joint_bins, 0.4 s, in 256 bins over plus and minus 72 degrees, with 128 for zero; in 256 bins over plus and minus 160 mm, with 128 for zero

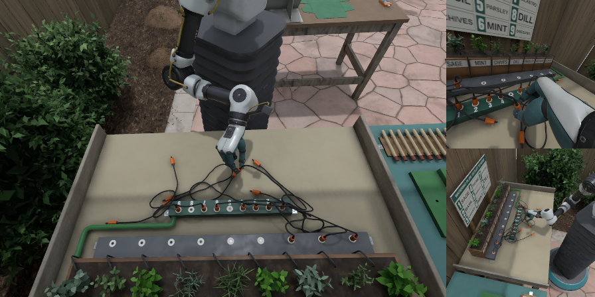R joints -19 22 117 -34 -82 111, 335 -448 111, 46 -22 -86, -6 -97 22, 3, tips 15 34 124, 16 58 126, 6 45 63, -10 43 56, -22 42 51. Torso joints 455. Base. Camera 553 -738 758, -39 41 -83, 76 64 -4

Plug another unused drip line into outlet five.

141 127 116 127 107 162 0 128 127 129 128 129 128 128 128 128 128 128 128 128 128 128 128 128 128 128
